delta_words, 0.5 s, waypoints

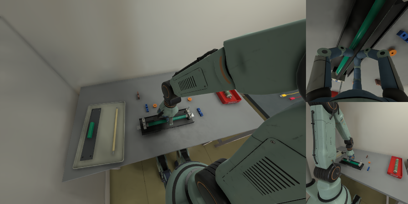R 78 542 259, -1 100 0, -23 0 97, 5, tips 0 -17 132, 6 4 133, -6 5 132. Base. Head -14 56. Camera 591, 0 83 56, 100 0 0

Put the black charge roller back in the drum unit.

R up 1 open 25t500494501i515507500m486506500 B500500500
